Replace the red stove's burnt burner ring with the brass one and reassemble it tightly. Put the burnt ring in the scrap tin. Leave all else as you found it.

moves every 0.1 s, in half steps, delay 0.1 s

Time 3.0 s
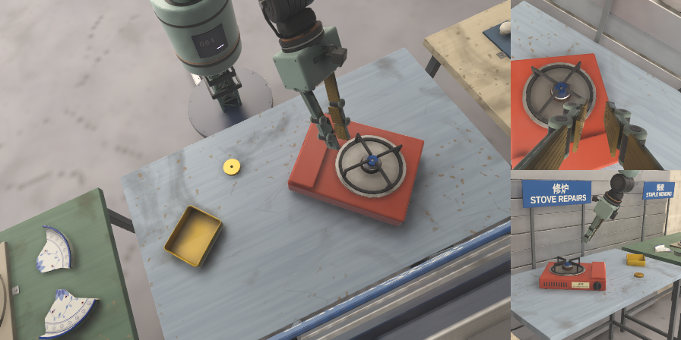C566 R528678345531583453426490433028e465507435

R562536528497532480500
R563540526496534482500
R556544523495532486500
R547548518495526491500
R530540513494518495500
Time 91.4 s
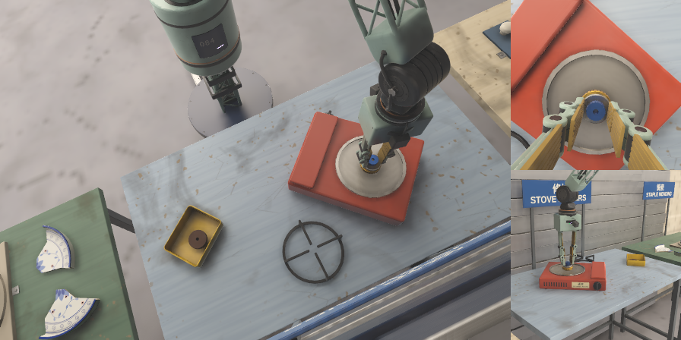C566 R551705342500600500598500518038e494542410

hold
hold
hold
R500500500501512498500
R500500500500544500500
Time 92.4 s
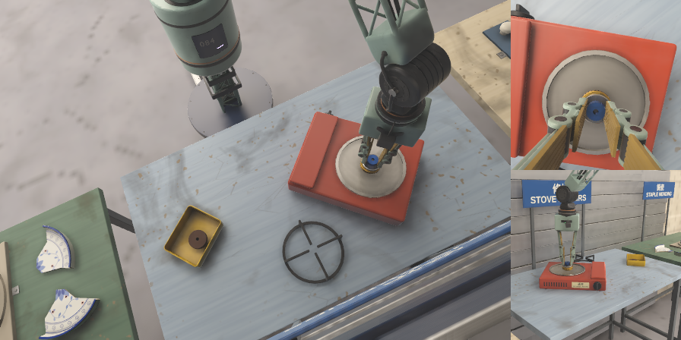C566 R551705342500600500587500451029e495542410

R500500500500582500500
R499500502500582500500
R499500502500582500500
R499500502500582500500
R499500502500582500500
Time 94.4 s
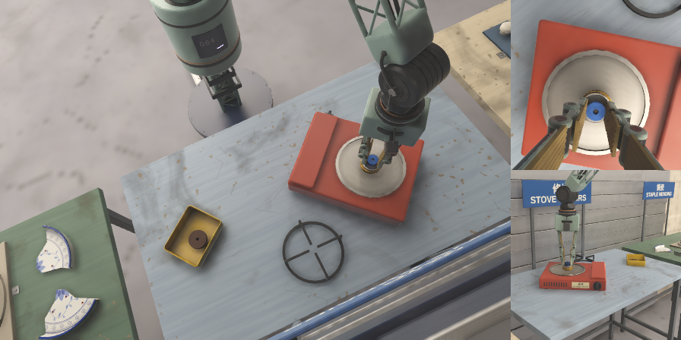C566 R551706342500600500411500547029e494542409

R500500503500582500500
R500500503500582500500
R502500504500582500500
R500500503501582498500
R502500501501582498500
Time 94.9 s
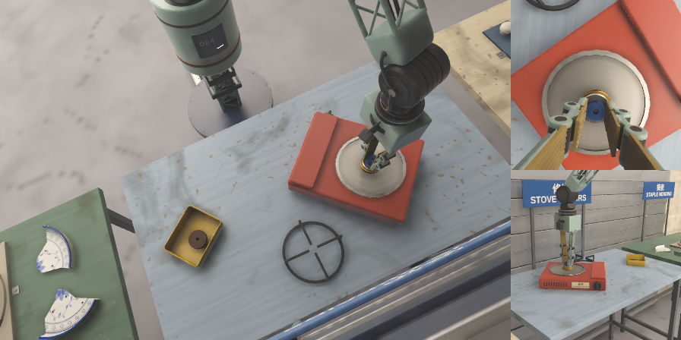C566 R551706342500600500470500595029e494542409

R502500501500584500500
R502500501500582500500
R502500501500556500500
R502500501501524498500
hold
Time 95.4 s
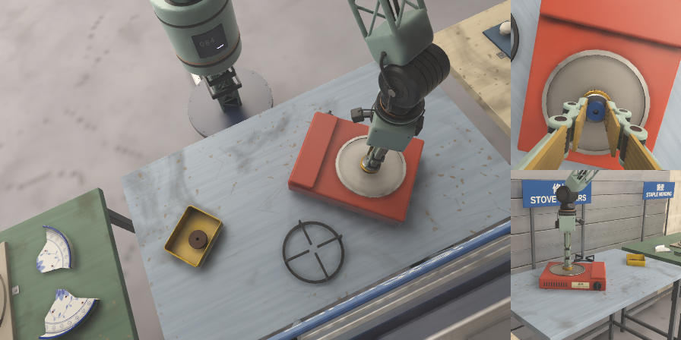C566 R551706342500600500533500594029e494543409

hold
R502500501500498500510
R502500501500498500509
hold
hold
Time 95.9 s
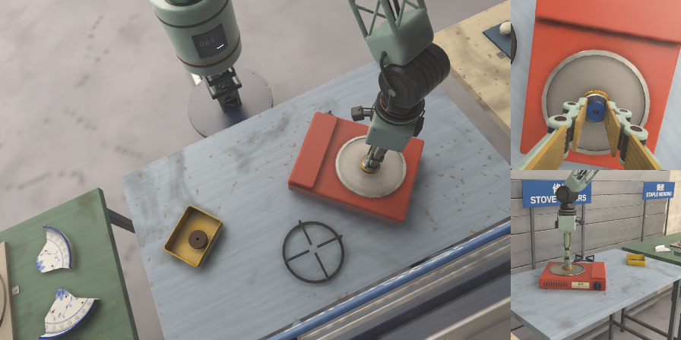C566 R551706342500600500534500594038e495543410

hold
hold
R500500500500490500500
R500500500500460500500
R500500500500430500500
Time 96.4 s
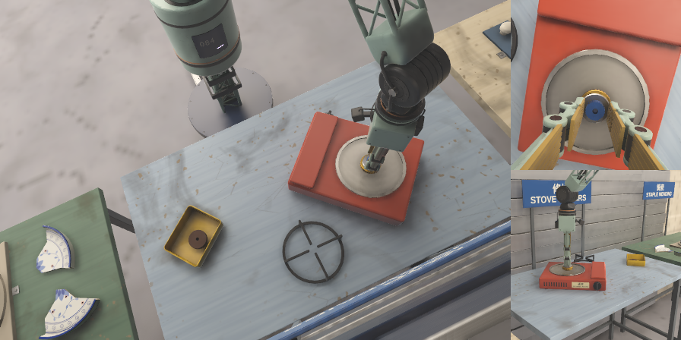C566 R551706342500600500521500598038e495543410

R500500500500418500500
R500500500500418500500
R500500500500418500500
R500500500500418500500
R500500500500418500500
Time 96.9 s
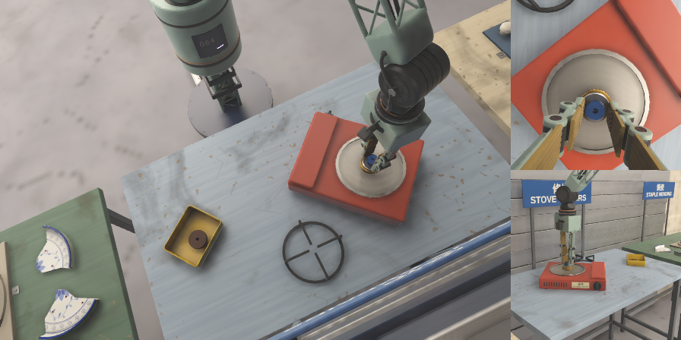C566 R551706342500600500446500584038e495542410

R500500500500418500500
R500500500500418500500
R500500500500418500500
R500500500500418500500
R500500500500418500500
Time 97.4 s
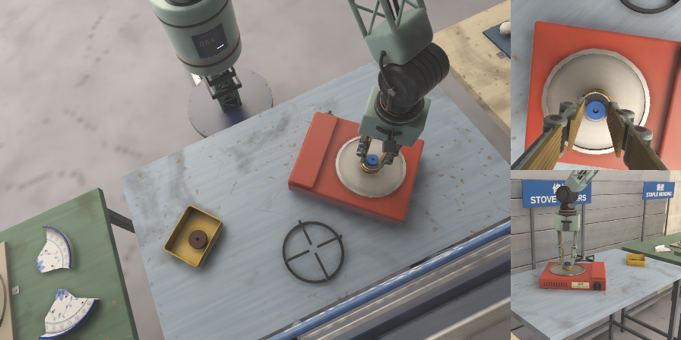C566 R551706342500600500403500523038e494542410

R500500500500418500500
R500500500500418500500
R500500500500418500500
R500500500500418500500
R500500500500418500500
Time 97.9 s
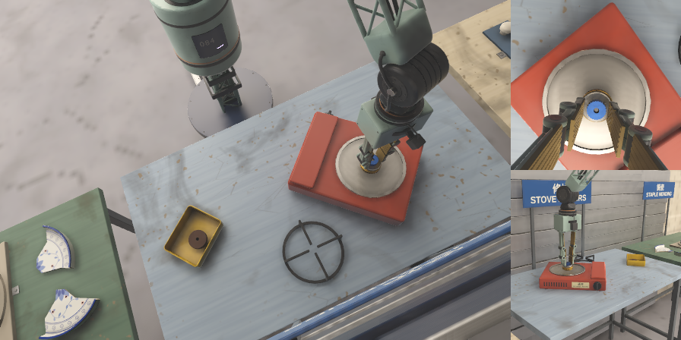C566 R551706342500600500415500447038e494542410

R500500500500418500500
R500500500500418500500
R500500500500418500500
R500500500500418500500
R500500500500418500500
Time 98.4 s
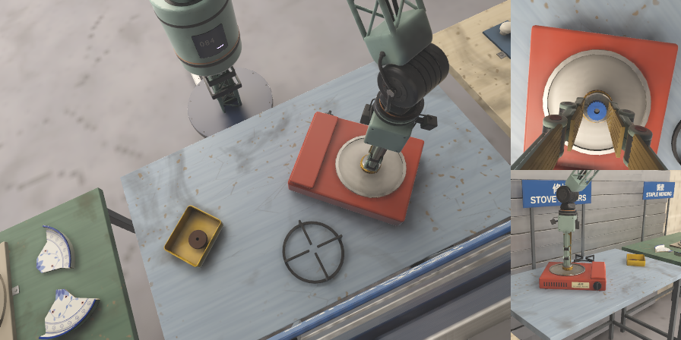C566 R551706342500600500476500403038e494542409

R500500500500418500500
R500500500500418500500
R500500500500418500500
R500500500500418500500
R500500500500418500500
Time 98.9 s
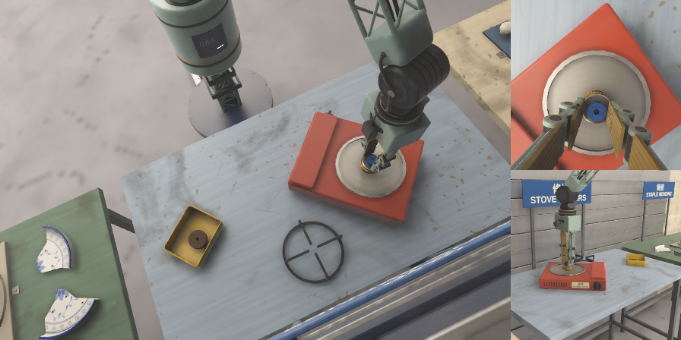C566 R551706342500600501551500414038e494543409

R500500500500418500500
R500500500498418499500
R500500500498418499500
R500500500500418500500
R500500500500418500500
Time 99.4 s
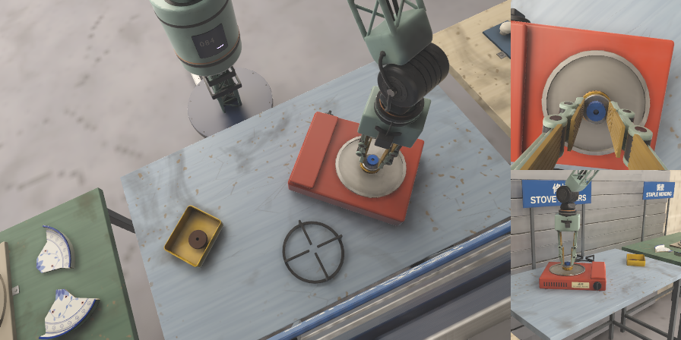C566 R551706342500600500597500475038e494542409

R500500500500418500500
R500498500500440500500
R501500498500474500500
hold
R500500500500500500479
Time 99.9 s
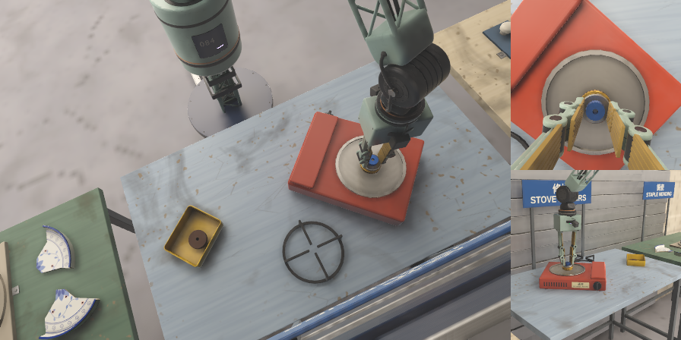C566 R551706342500600500598500518038e494543409

hold
hold
hold
hold
hold
hold
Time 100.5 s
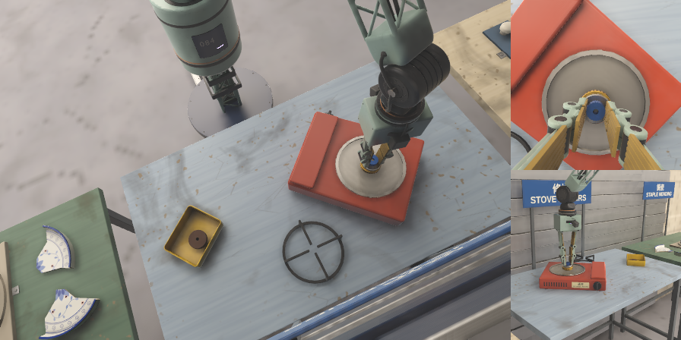C566 R551706342500600500598500518028e494543409

R500500500500522500500
R500500500500556500500
R500500500500576500500
R500500500500582500500
R500500500500582500500
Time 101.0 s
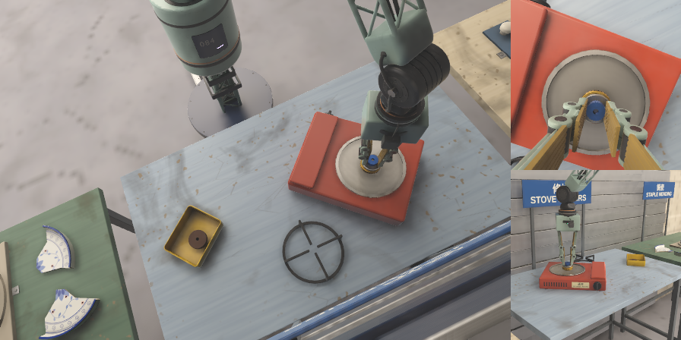C566 R551706342500600500595500468028e494543409

R500500500500582500500
R500500500500582500500
R500500500500582500500
R499500502500582500500
R499500502500582500500
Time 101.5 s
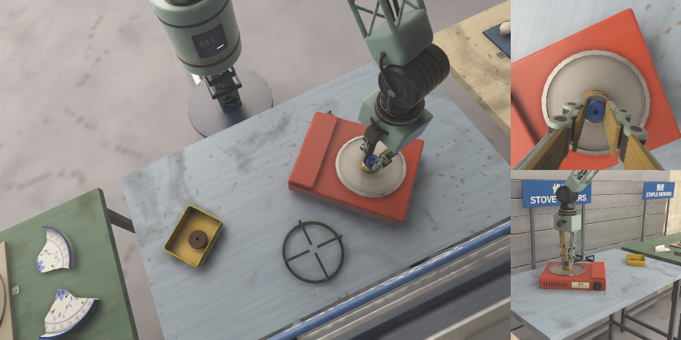C566 R551706342500600500545500411028e494542409

R499500502500582500500
R499500502500584500500
R499500502500582500500
R499500502500582500500
R499500502500582500500
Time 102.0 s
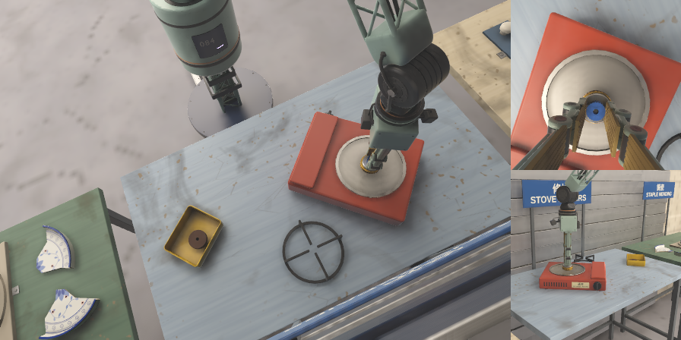C566 R551706342500600500470500405028e494542409

R499500502502582501500
R499500502502582501500
R500500503500584500500
R500500503500582500500
R500500503500582500500
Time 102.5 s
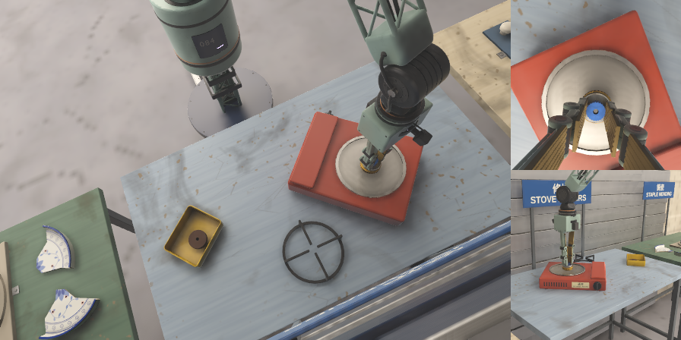C566 R551706342500600499411500454028e494542410

R499500502502582501500
R500500503503582500500
R500500503501582498500
R500500503500582500500
R500502503500582500500
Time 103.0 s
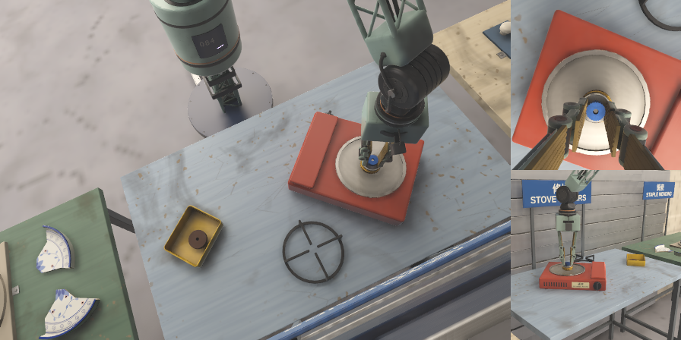C566 R551706342500600499404500530028e495543409

R500502503501582498500
R500502503501582498500
R500502503501582498500
R500502503500582500500
R500502503500582500500
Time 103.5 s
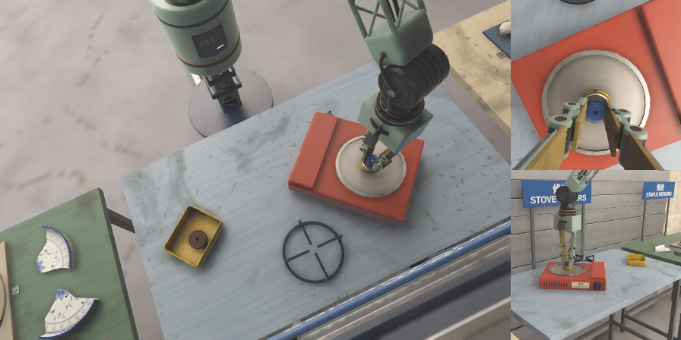C566 R551706342500600500453500588028e495543409

R500502503500582500500
R502502501501582498500
R502502501501582498500
R502502501500578500500
R502502501500548500500
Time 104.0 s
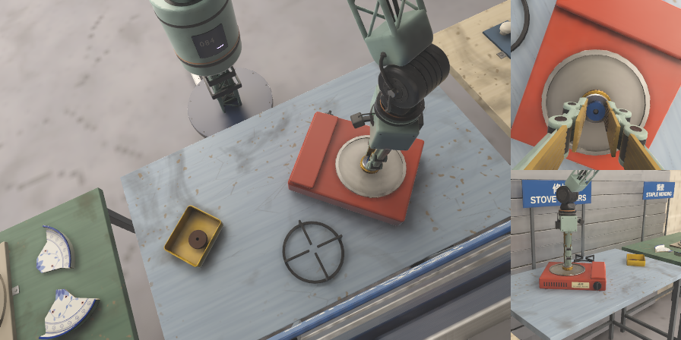C566 R551706342500600500527500596028e495543409

R502502501500516500500
hold
hold
R502502501500500500510
R502502501500500500509
hold
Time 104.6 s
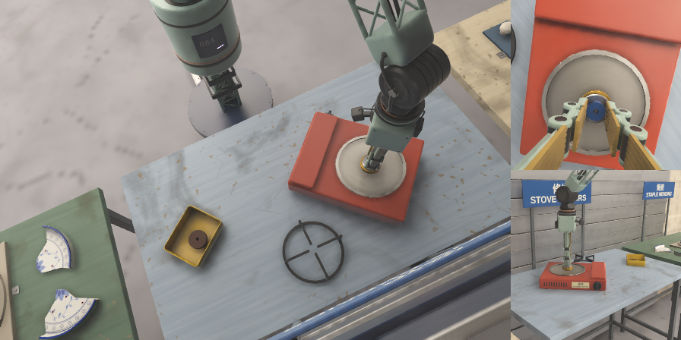C566 R551706342500600500534500594033e495543409

hold
R500498500500494500500
R500498500501464498500
R500500500501434498500
R498500499500420500500
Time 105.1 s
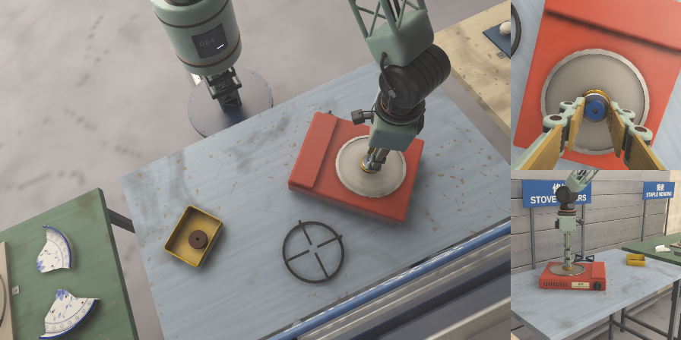C566 R551706342500600500509500600038e495543409

R500500500500418500500
R500500500500418500500
R500500500500418500500
R500500500500416500500
R500498500500418500500
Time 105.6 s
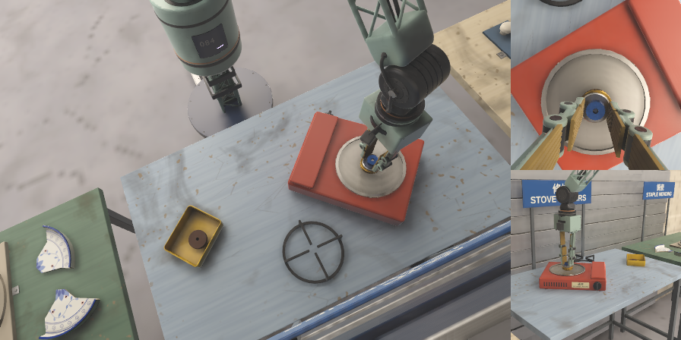C566 R551706342500600500436500577038e495543409

R500500500500418500500
R500500500500418500500
R500500500500418500500
R500500500500418500500
R500500500500418500500
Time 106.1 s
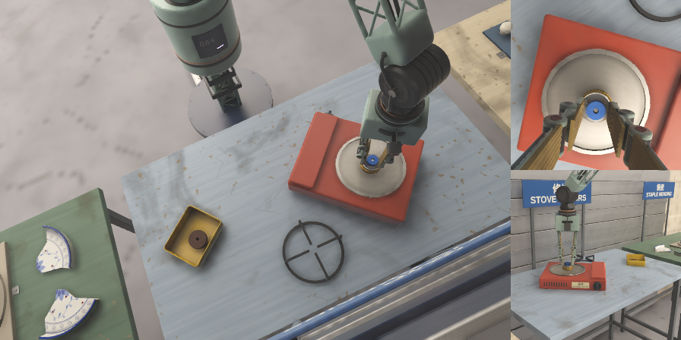C566 R551706342500600500401500510038e495543409

R500500500500418500500
R500500500500418500500
R500500500500418500500
R500500500500418500500
R500500500500418500500
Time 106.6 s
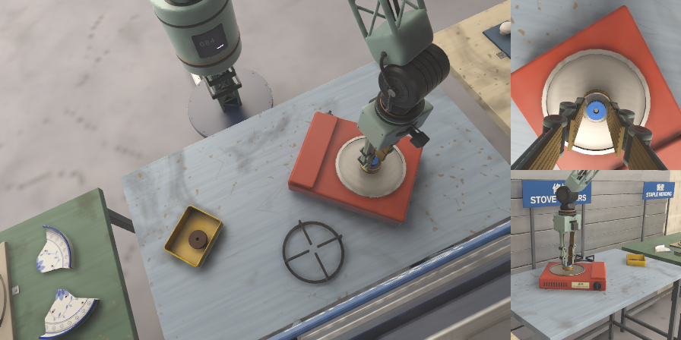C566 R551706342500600500422500437038e495543409

R500500500500418500500
R500500500500418500500
R500498500500418500500
R500498500500418500500
R500500500500418500500
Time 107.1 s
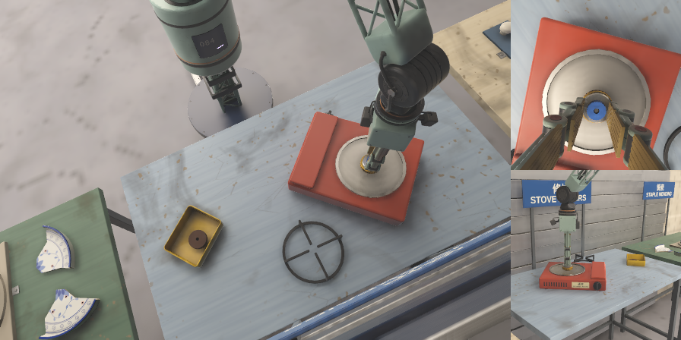C566 R551706342500600500489500401038e494542410

R500502500500418500500
R500500500500418500500
R500500500500418500500
R500500500500418500500
R500500500500418500500
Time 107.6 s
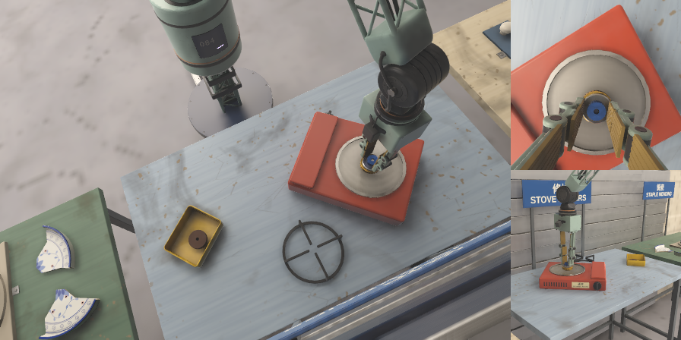C566 R551706342500600500562500421038e494542409

R500500500500418500500
R500498500500418500500
R500500500500418500500
R500500500500418500500
R500500500500418500500
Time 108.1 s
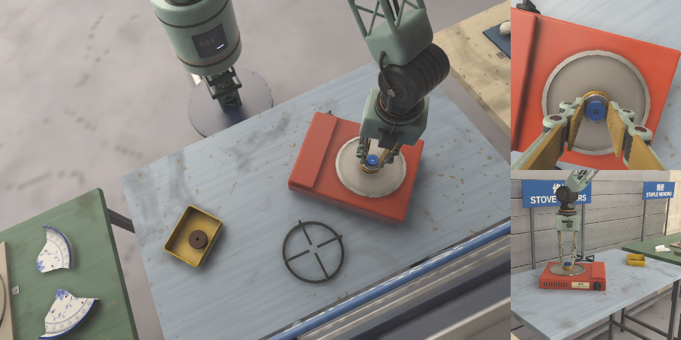C566 R551706342500600500599500488038e494542409

R500500500500434500500
R500500500500466500500
hold
hold
R500500500500502500479
hold
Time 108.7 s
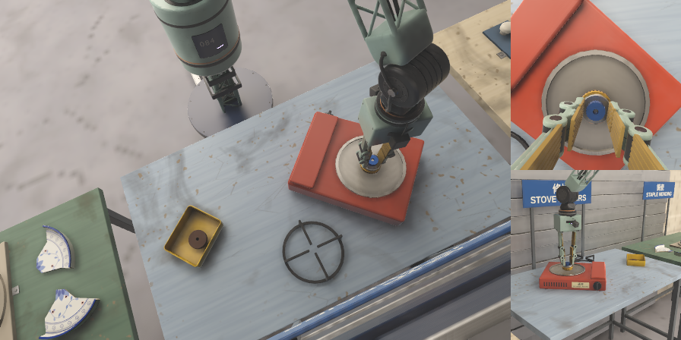C566 R551706342500600500598500518038e494543409

hold
hold
hold
hold
R500498500500516500500
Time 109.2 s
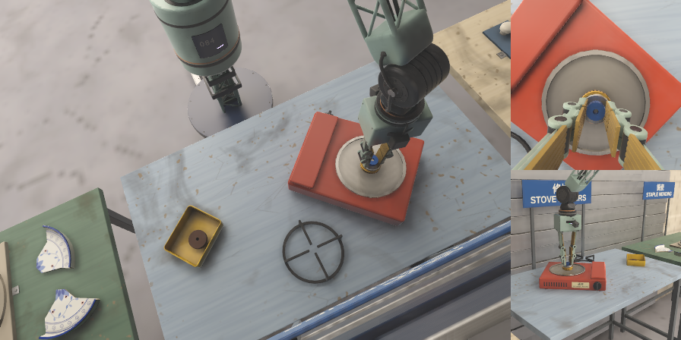C566 R551706342500600500598500518028e494543409

R500500500500548500500
R500500500500572500500
R500500500500580500500
R500500500500582500500
R500500500500582500500
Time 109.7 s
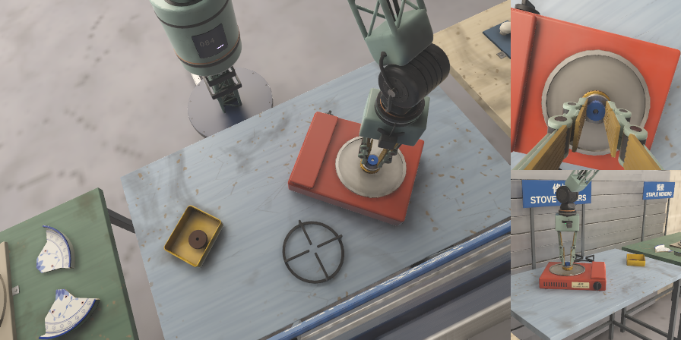C566 R551706342500600500590500457028e495543409

R500500500500582500500
R500500500500582500500
R500500500500582500500
R499500502500582500500
R499500502500582500500
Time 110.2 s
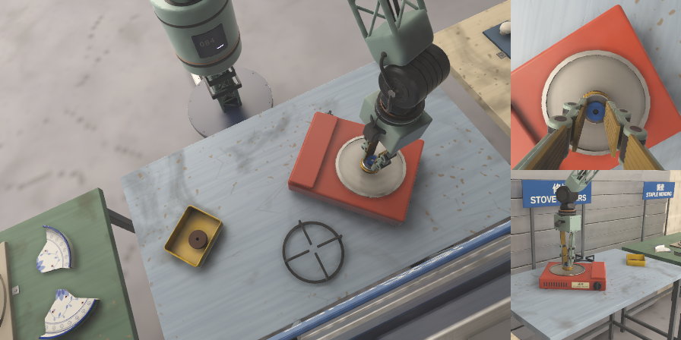C566 R551706342500600500534500406028e495543409

R499500502500582500500
R499500502500582500500
R499500502500582500500
R499500502500582500500
R499500502500580500500
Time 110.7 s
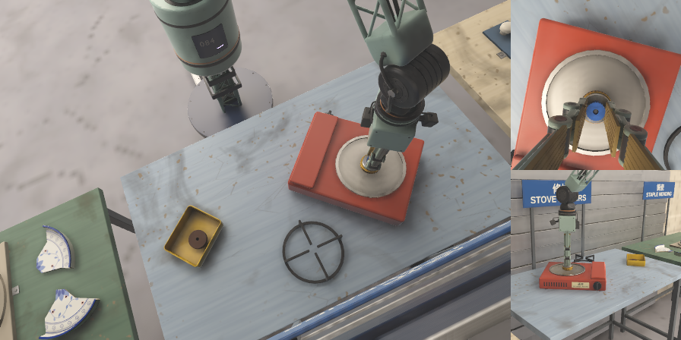C566 R551706342500600500459500409028e494543409

R499500502500582500500
R499500502502582501500
R500500503502582501500
R500500503500582500500
R499500504500582500500
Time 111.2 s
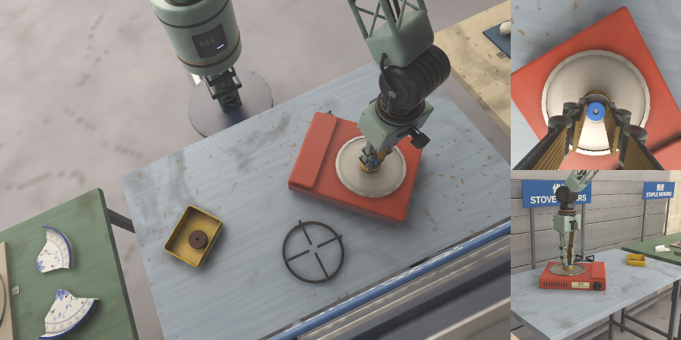C566 R551706342500600500407500464028e495543409

R500500503500582500500
R500500503503582500500
R500500503503582500500
R500500500500568500500
R500500500500534500500
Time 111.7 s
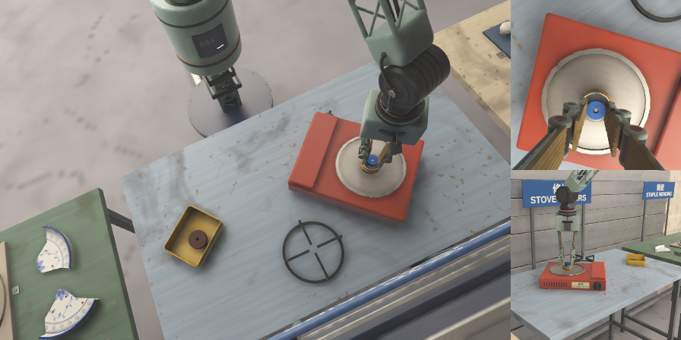C566 R551706342500600500406500534028e495543409

hold
hold
R500500500500536500500
R500500500500570500500
R500500500500568500500
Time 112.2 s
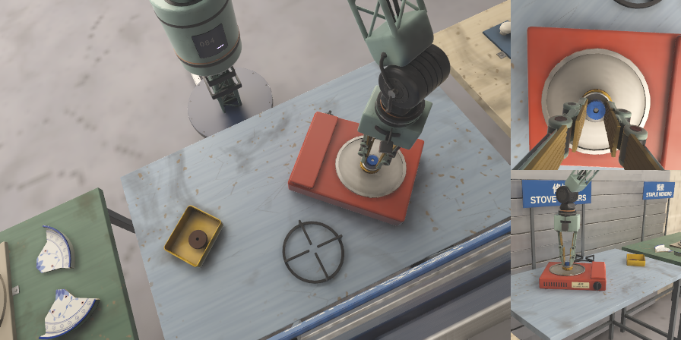C566 R551706342500600500419500559029e495543409

R500500500500536500500
hold
hold
R499500502500500500513
hold
hold
